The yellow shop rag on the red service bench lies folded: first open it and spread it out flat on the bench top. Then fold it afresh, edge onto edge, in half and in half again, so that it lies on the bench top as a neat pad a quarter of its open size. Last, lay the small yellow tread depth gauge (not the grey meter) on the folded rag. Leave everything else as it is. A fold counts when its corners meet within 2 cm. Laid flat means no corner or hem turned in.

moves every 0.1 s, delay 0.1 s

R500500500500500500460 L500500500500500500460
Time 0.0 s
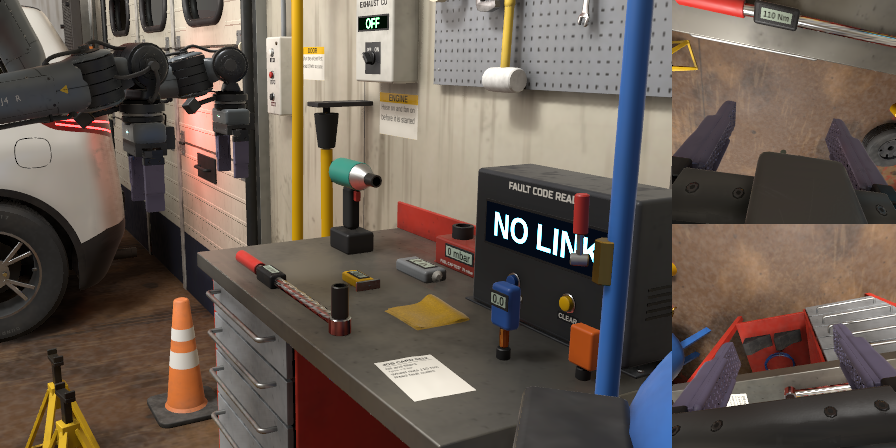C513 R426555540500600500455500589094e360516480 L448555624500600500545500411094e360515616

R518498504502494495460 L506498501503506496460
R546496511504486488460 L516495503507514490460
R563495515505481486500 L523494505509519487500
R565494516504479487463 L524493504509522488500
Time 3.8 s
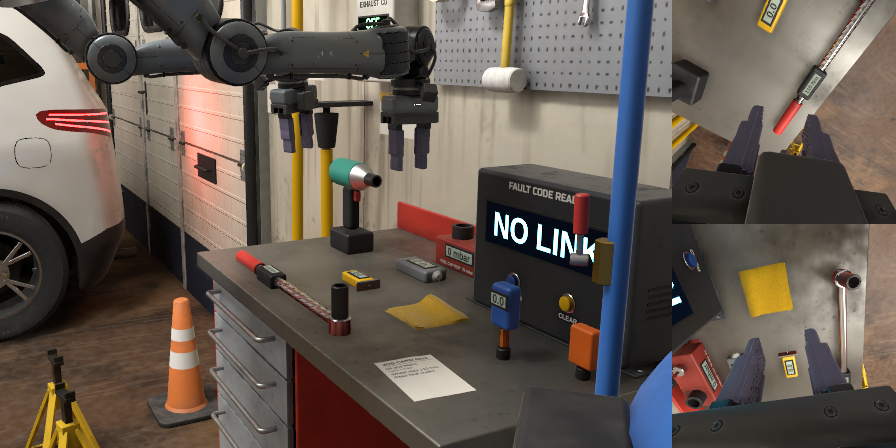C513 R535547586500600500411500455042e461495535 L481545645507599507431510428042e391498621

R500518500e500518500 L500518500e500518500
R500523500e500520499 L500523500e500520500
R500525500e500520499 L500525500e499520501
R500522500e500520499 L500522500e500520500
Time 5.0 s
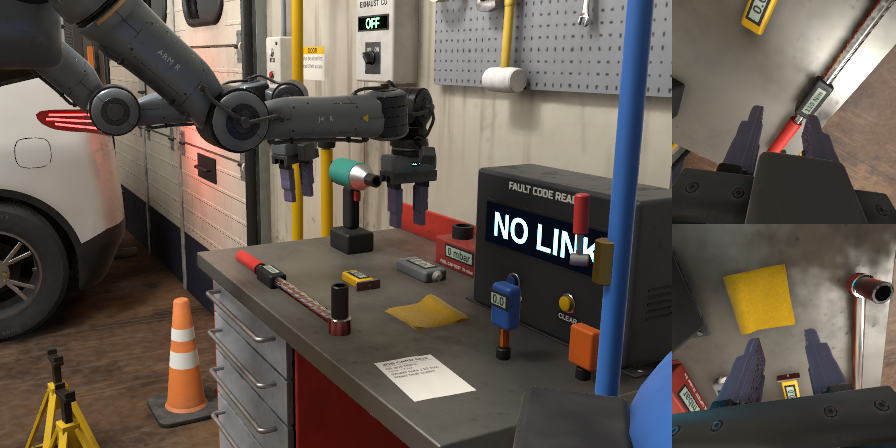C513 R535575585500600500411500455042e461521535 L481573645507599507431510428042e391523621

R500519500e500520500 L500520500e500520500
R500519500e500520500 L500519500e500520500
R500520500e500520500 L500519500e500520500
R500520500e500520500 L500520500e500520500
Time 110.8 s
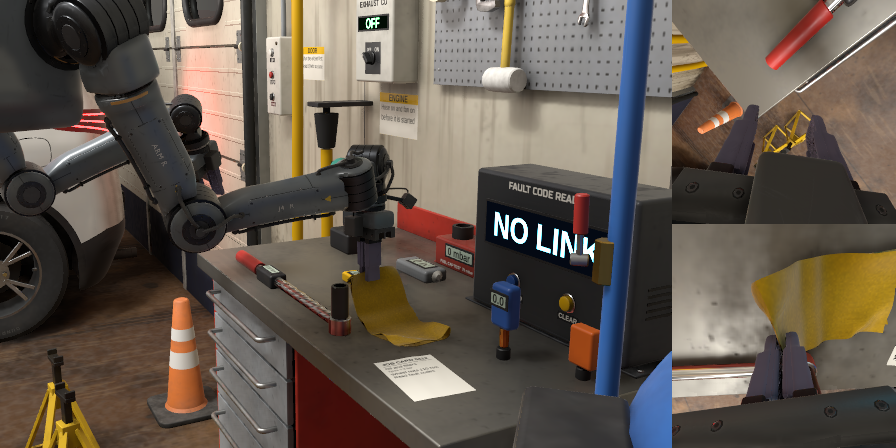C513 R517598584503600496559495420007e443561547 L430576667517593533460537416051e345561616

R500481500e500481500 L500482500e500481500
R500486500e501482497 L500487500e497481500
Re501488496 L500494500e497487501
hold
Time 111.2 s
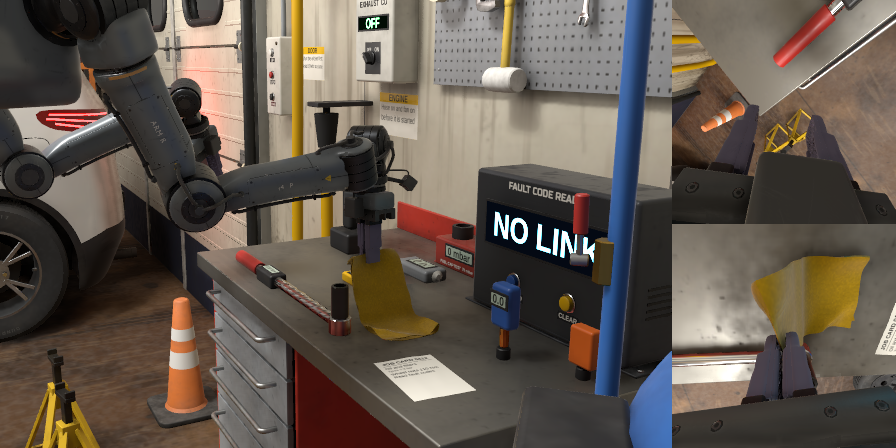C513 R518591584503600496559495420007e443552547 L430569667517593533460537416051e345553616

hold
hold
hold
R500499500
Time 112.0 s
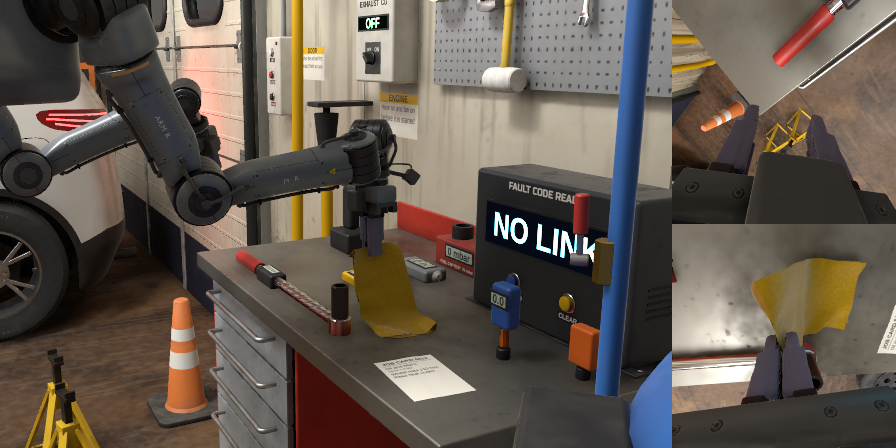C513 R520586589502600496556495417007e445550548 L430569667517593533460537416051e345552617

R512470534500507499500
R508472529500505500500
R505472526500504500500e514486511
R503472524499504499500e514491502
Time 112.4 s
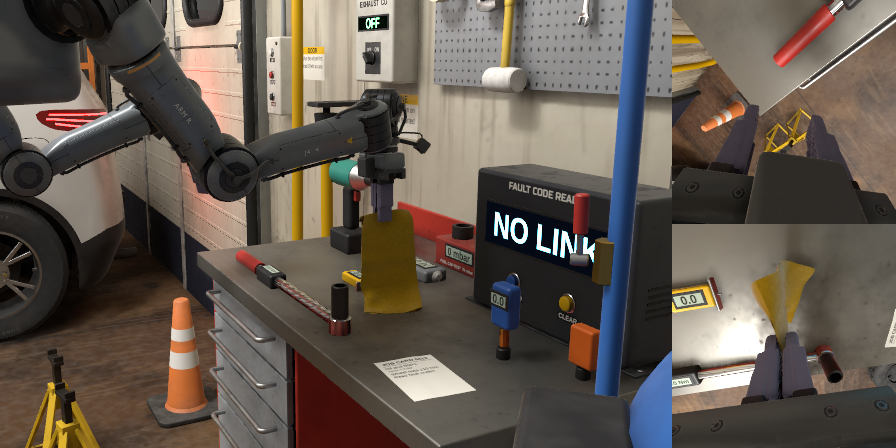C513 R525573603502600495548494412007e455542557 L430569667517593533460537416051e345552617

R501476520499503499500e514493497
R500487511e509497497
R500496503
hold
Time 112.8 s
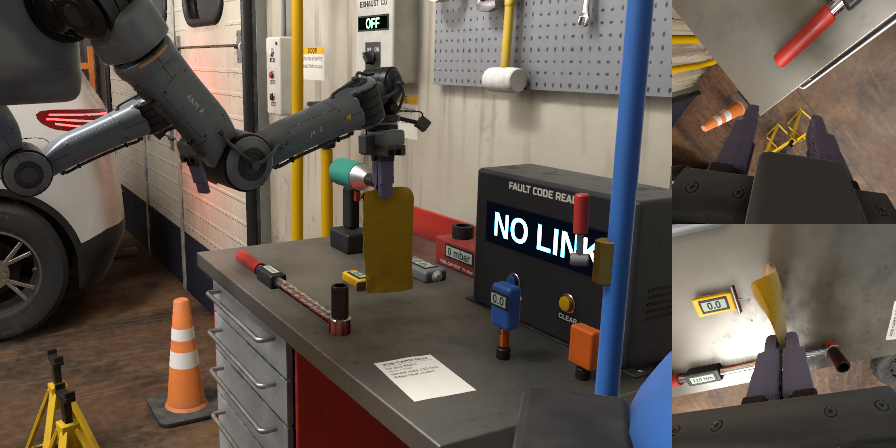C513 R525565610503600494545493411007e460538557 L430569667517593533460537416051e345551617

hold
hold
hold
hold
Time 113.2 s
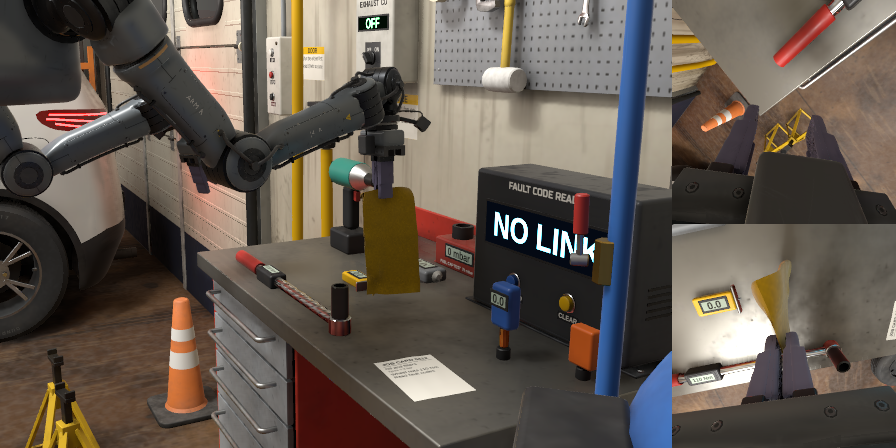C513 R525565610503600494545493411007e460539556 L430569667517593533460537416051e345552616

R500500500500501500500
hold
hold
hold
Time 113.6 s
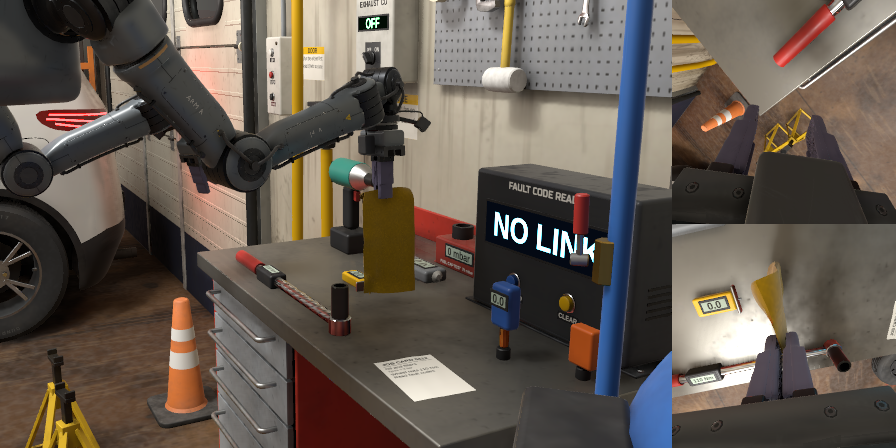C513 R525565610503600494545493411007e460539556 L430569667517593533460537416051e345552617

hold
hold
hold
hold
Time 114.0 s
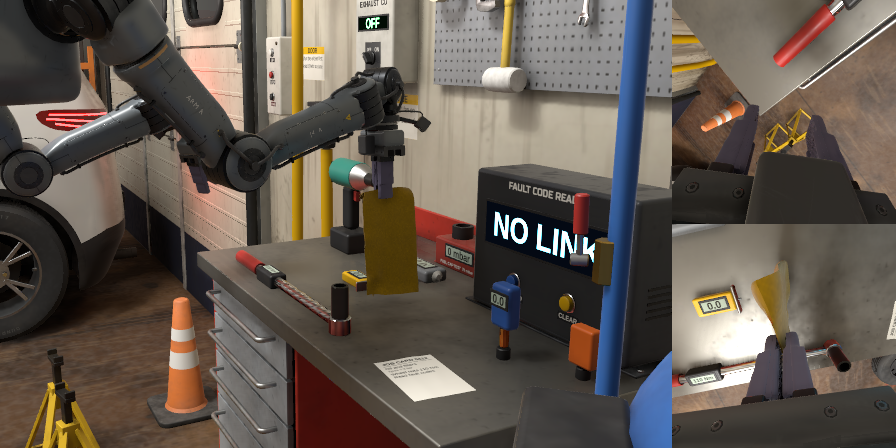C513 R525565610503600494545493411007e460539556 L430569667517593533460537416051e345552617

hold
hold
hold
hold
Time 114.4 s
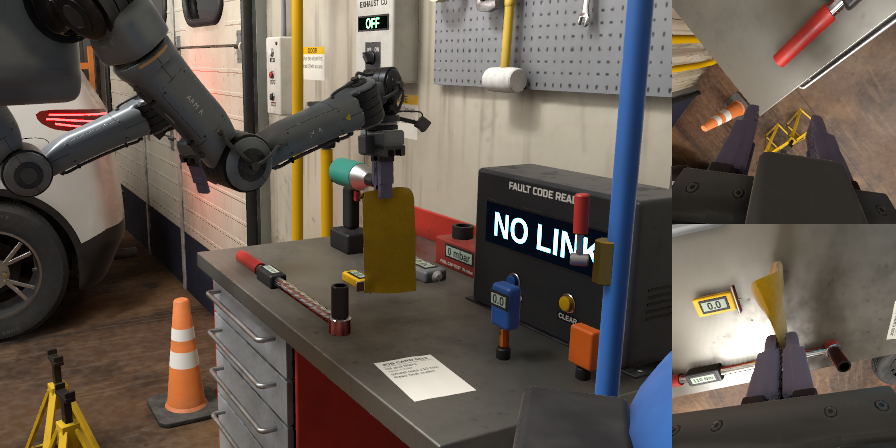C513 R525565610503600494545493411007e460539556 L430569667517593533460537416051e345552617

hold
hold
hold
hold
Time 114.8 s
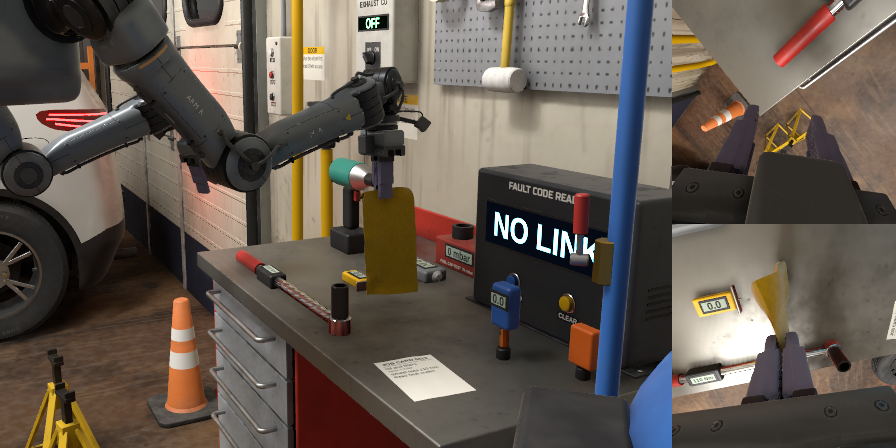C513 R525565610503600494545493411007e460539556 L430569667517593533460537416051e345552617

R505509491499500499500
R510520481498500499500
R513528473498500499500
R515534471498500499500
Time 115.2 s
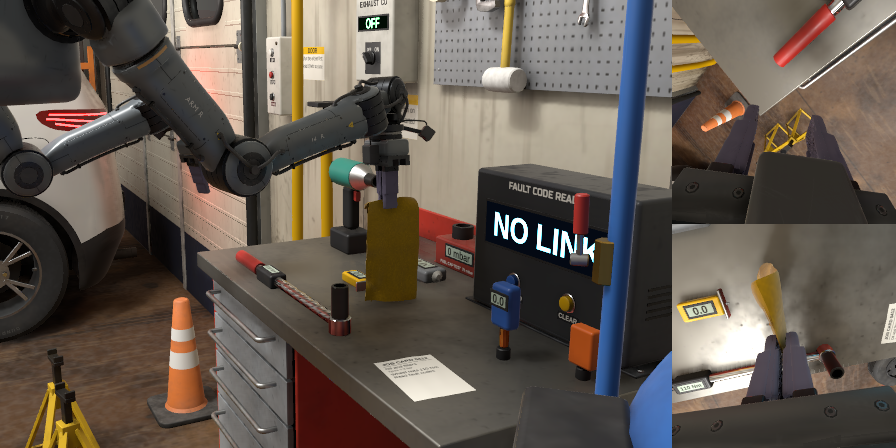C513 R528571605504600492545491411007e460540553 L430569667517593533460537416051e345552617

R516540468
R517543467
R518544466501500500500
R517542468502500501500
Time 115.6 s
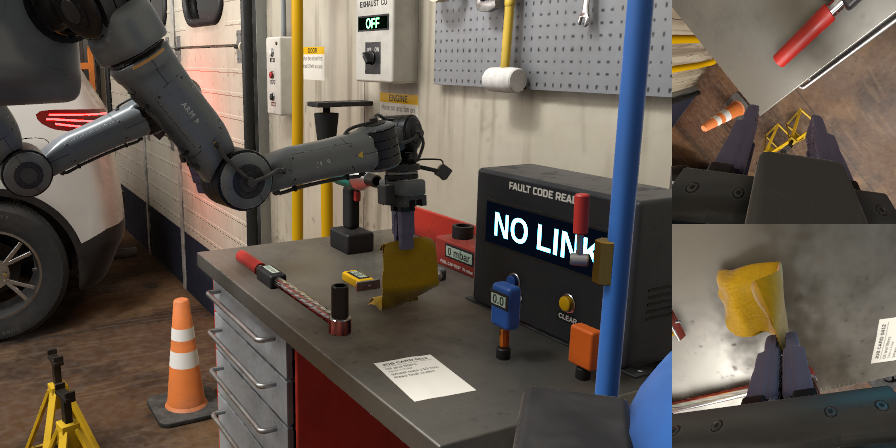C513 R535589590504599491545490411007e461544544 L430569667517593533460537416051e345552616

R514534473503500501500
R510526480504500501500e505499489
R502518497505501502500e503498498
R493511514506501503500
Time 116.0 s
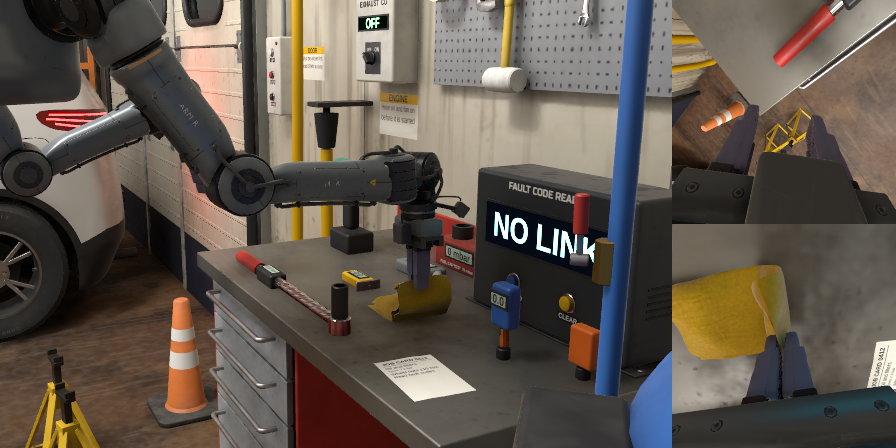C513 R541603580502600496545495411007e463545537 L430569667517593533460537416051e345551617

R485506528505500503500
R483503532504500502500
R490501520
R497500506
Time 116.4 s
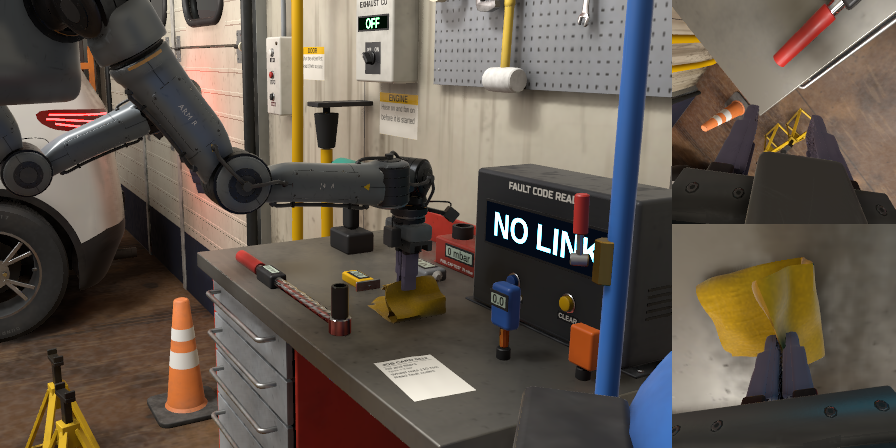C513 R535606590499600502545503411007e461545541 L430569667517593533460537416051e345551617

hold
hold
hold
hold
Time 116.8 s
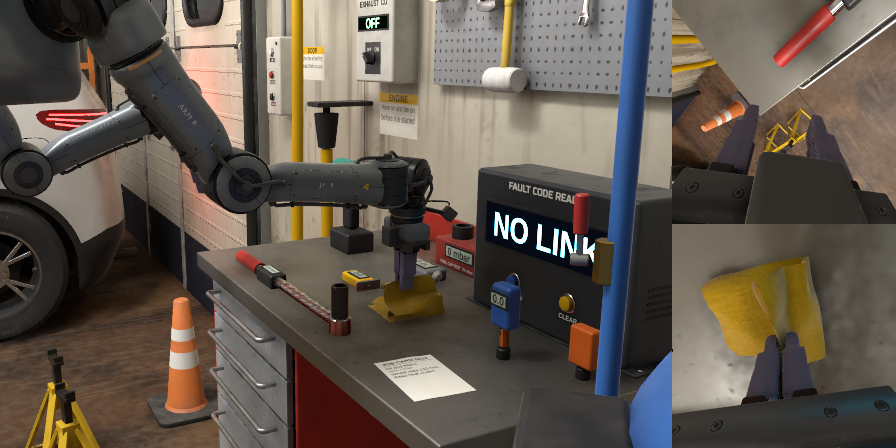C513 R535606591499600503545503411007e461545542 L430569667517593533460537416051e345551617

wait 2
R497506511498501499500
R494512522495502498500
R494515524496502497500
R495514519498502498500
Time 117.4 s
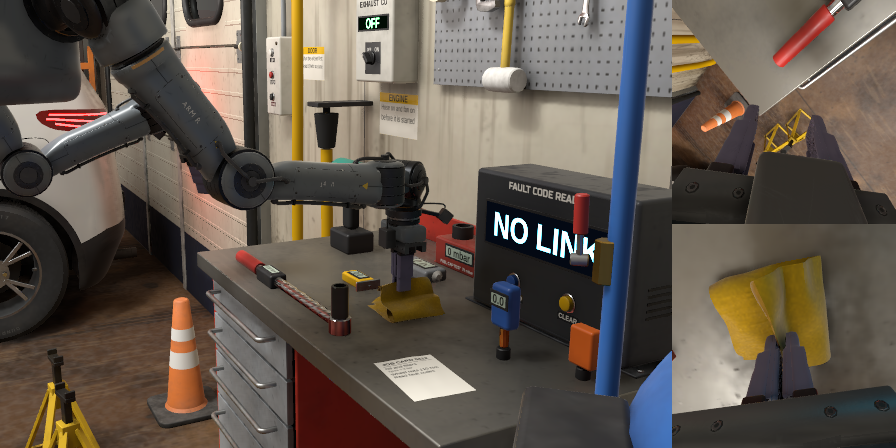C513 R533608596500600499544499410007e463543543 L430569667517593533460537416051e345551617

R496509509
R499502503500501500500
hold
R500500500
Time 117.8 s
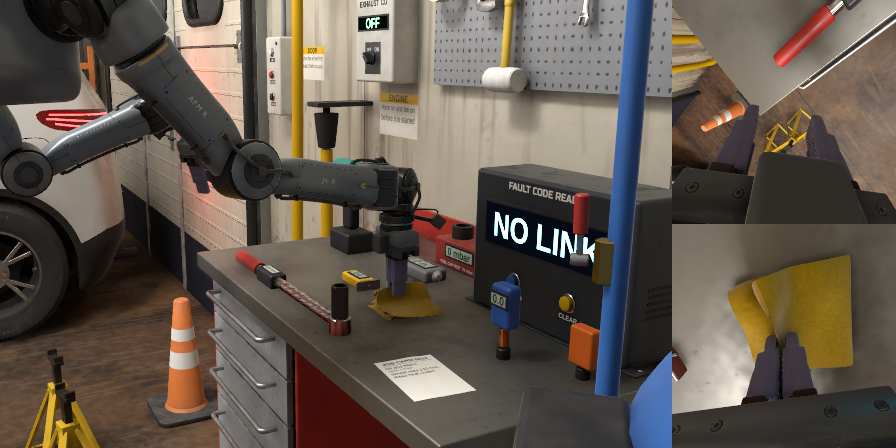C513 R532612601501600497542496409007e464541546 L430569667517593533460537416051e345551617

R500500500500500500540
R500500500500500500540
R500500500500500500540
R500500500500500500540
R500500500500500500540
R500500500500500500527
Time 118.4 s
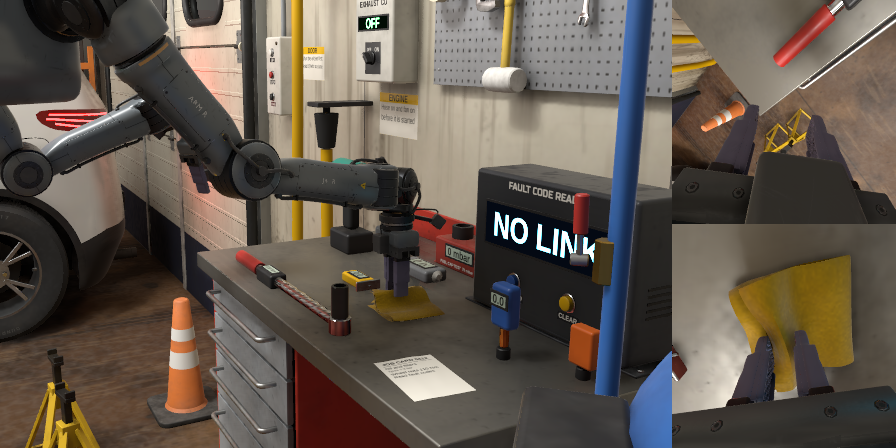C513 R532612601501600497542496409031e465541546 L430569667517593533460537416051e345551617

hold
hold
R500499500
R500492500
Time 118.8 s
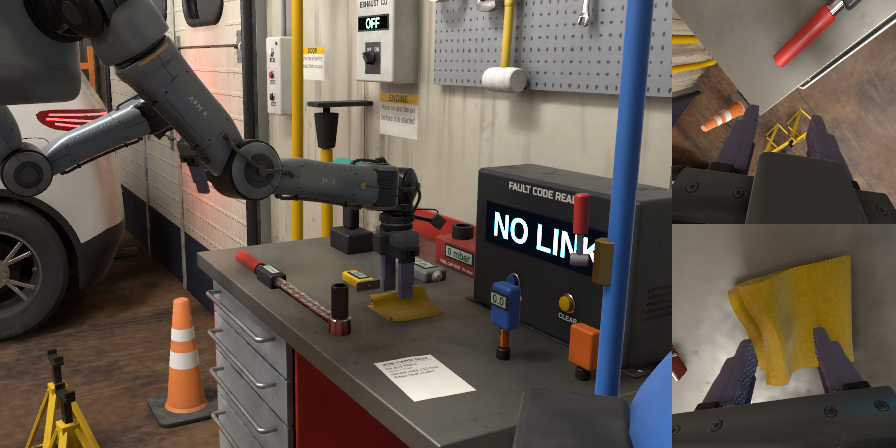C513 R532612601501600497542496409058e465541546 L430569667517593533460537416051e345551617

R499485502501502500512
R494481513503514498500
R488481525505526496500
R485486530506532497500
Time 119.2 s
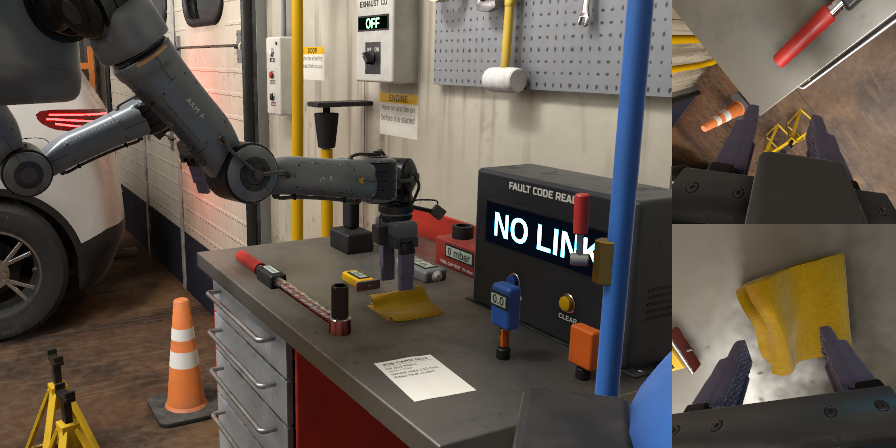C513 R531607604503600499533498406070e462542546 L430569667517593533460537416051e345551617

R486492531505533499500
R486498531503533500500
R485502531502533500500
R484504532502533500500
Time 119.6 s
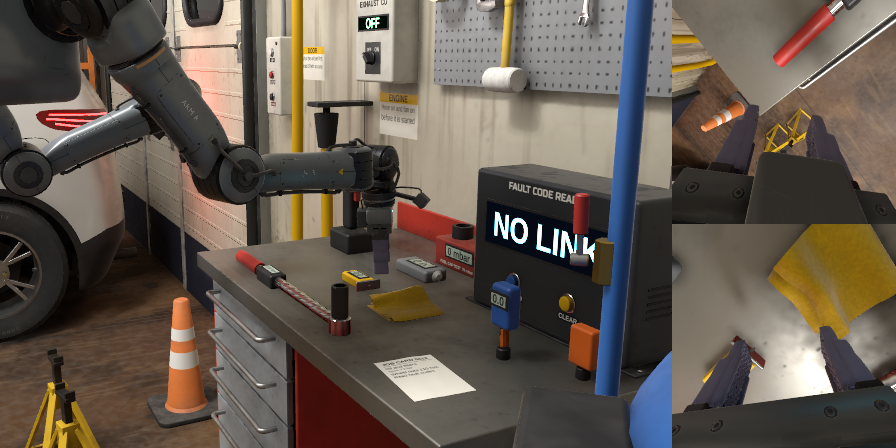C513 R525603615506600504490504401070e457543552 L430569667517593533460537416051e345551617

R484504532502533501500
R485504531503533501500
R485503531503533500500
R484504531502533501500
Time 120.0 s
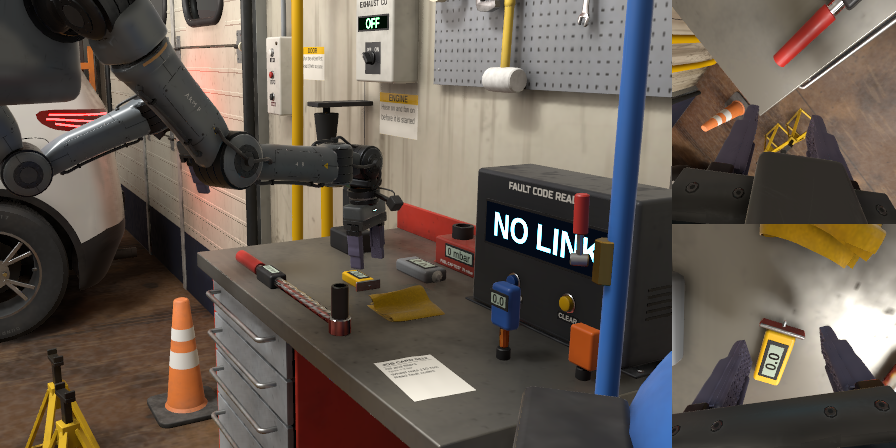C513 R519604630507600504442507419070e455538561 L430569667517593533460537416051e345551617

R485503530502530501500e495475532
R491501518501518500500e496483521
hold
R501501499
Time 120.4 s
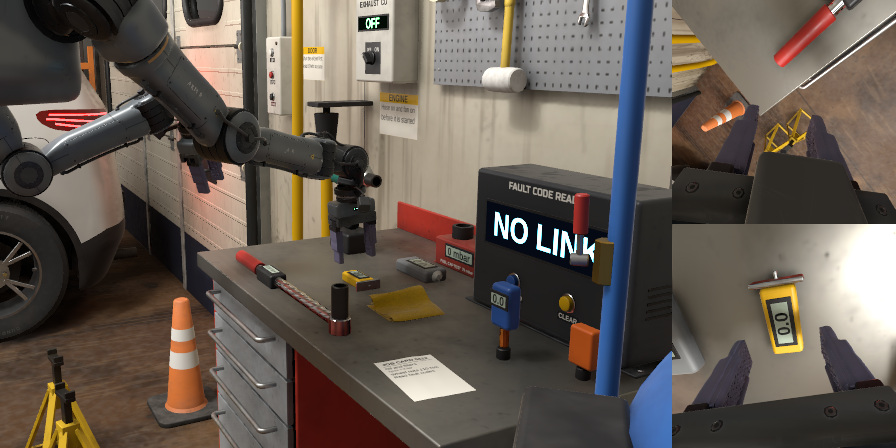C513 R512606643508600504411508455070e453529573 L430569667517593533460537416051e345552617

hold
R500499501501500500500
hold
hold
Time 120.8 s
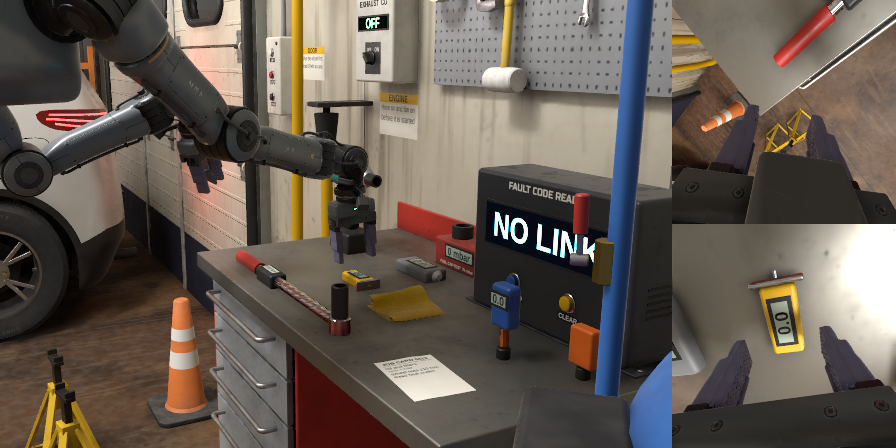C513 R512606643508600504411509455070e454529573 L430569667517593533460537416051e345552617

R511501481
R521501462499500501500
R524502452
R524500456499500502500
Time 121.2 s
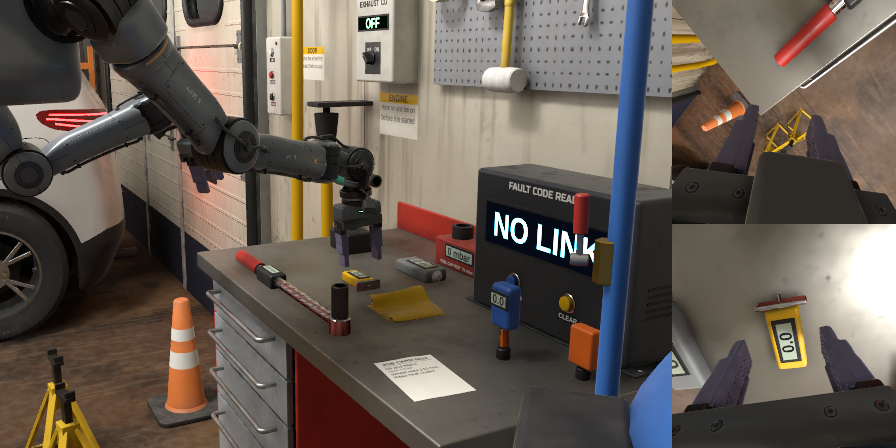C513 R515606638508600504411509455070e454535567 L430568668517593533460537416051e345552617

R523500457
R523500459
R514501474499500501500
R504500492
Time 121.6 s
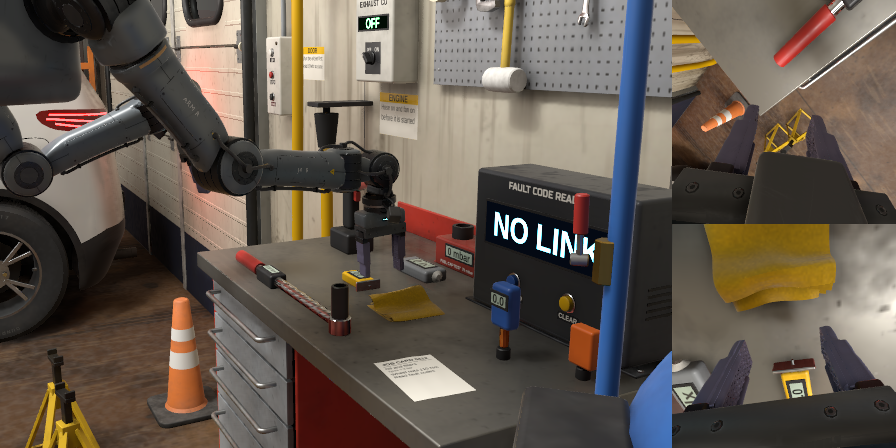C513 R527606615505600503411506455070e456541556 L430569667517593533460537416051e345552616

R500499502500500500500
hold
R500501497500500500512
R507504484499500502500
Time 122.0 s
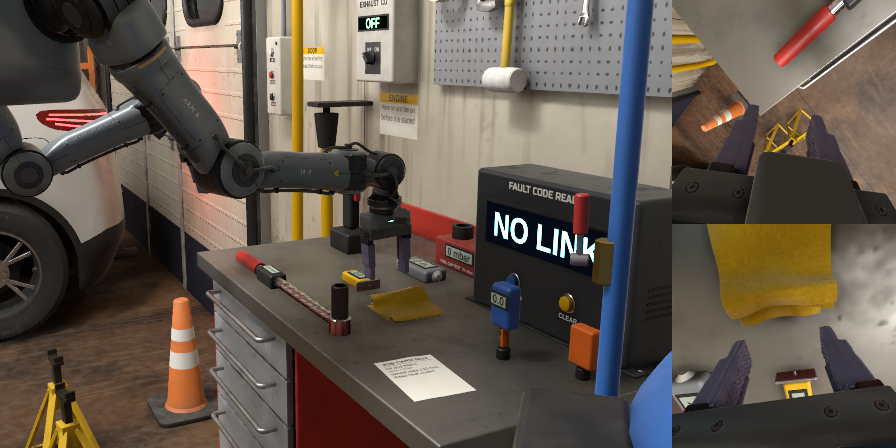C513 R528606613505600502411505455070e457541555 L430569667517593533460537416051e345552617

R513509472498500504500
R511515477498500503500
R504520491499500502500
R498520502
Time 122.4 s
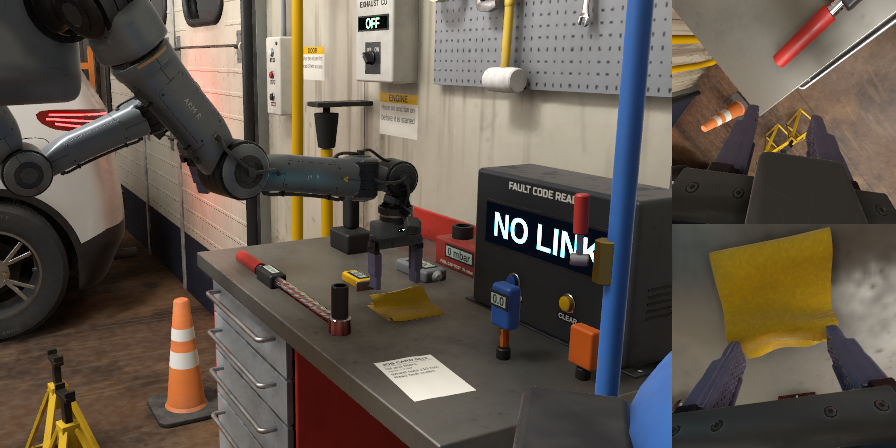C513 R532610605501600500411501455082e459541552 L430569667517593533460537416051e345552616

R497516506
R498512505
R498509503
R499505502
